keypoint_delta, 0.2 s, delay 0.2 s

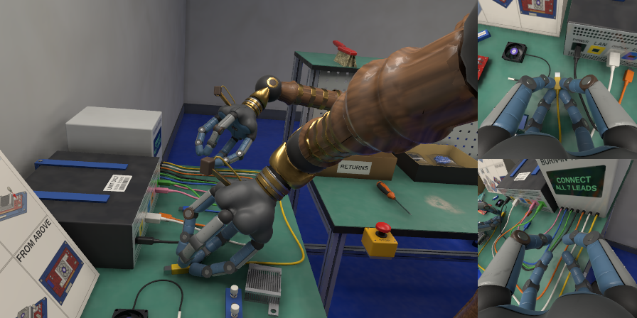R -46 394 927, -55 56 -62, 11 78 61, 36, tips 0 -28 179, 28 0 179, 0 27 179, -27 0 179. L -48 424 532, -66 73 -15, -67 -48 57, 18, tips 0 19 179, 19 0 179, 0 -18 179, -19 0 179. Camera 454, 3 39 92, 100 -8 0

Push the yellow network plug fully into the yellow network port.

R500500500t500500500i500500500m500500500r500500500 L500505500503502497497498502t500497500i497500500m500503500r503500500
